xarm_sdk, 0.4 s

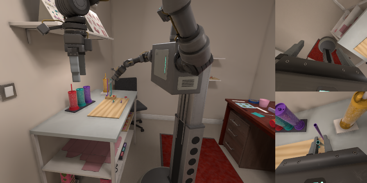R 430 -706 1032, 63 -22 -75, -33 -94 0, 18. L 548 320 1300, 0 0 -100, 0 -100 0, 110. Base. Camera 461 806 1380, -21 -93 -28, -98 22 2
right.set_servo_cartesian([430.3, -705.8, 1031.8, -179.9, -41.7, -19.4])
right.set_gripper_position(136)
left.set_servo_cartesian([547.5, 319.8, 1300.0, 180.0, 0.2, 0.0])
left.set_gripper_position(850)
base.move(0.0, 0.0, 0.0)

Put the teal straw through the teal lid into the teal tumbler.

right.set_servo_cartesian([430.5, -705.7, 1032.0, -180.0, -41.8, -19.4])
right.set_gripper_position(90)
left.set_servo_cartesian([547.6, 319.8, 1300.0, 180.0, 0.2, 0.0])
base.move(-0.1, 0.0, 0.0)
